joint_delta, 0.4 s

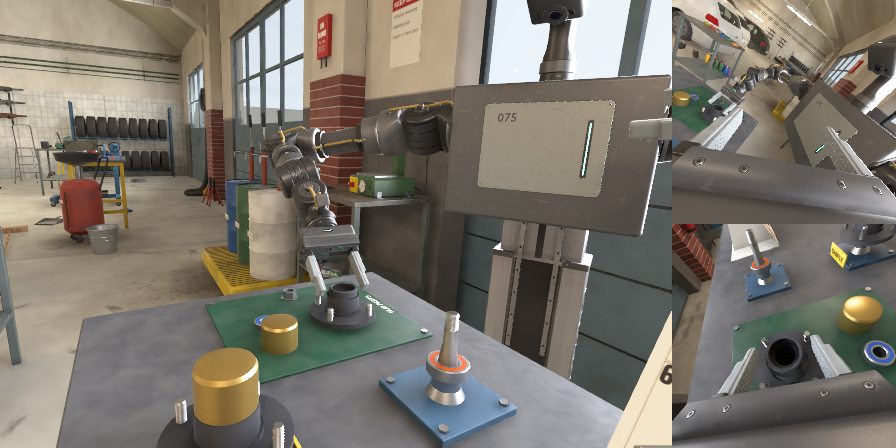R joints 54 75 -76 132 -27 -7 -110, 427 -239 61, 40 69 -60, 87 -50 0, 72. L joints 46 45 -6 129 -59 47 -68, 349 159 357, -29 -95 -7, -89 24 38, 110. Torso joints 716. Base. Camera 963 131 314, -79 -57 -21, -59 81 3

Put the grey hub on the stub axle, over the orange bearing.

R498500499499502500498465 B500500500
